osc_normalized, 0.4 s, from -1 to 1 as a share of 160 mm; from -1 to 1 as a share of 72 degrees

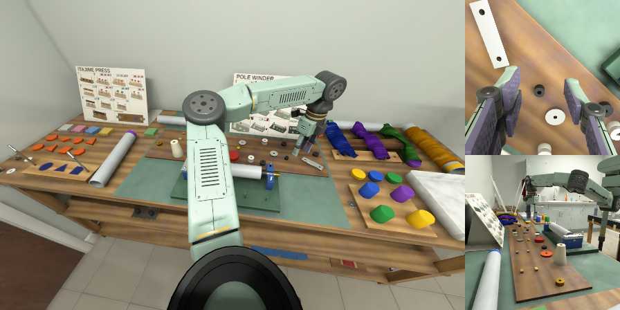R 699 -255 109, -1 1 -100, -58 82 1, 44. Base. Head 2 45. Camera 237 3 529, 71 2 -71, 3 -100 0

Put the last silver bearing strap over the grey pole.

[0.053, -0.433, -0.206, -0.003, -0.002, 0.130, 0.26, 0.000, 0.000, 0.000, 0.000, 0.000]
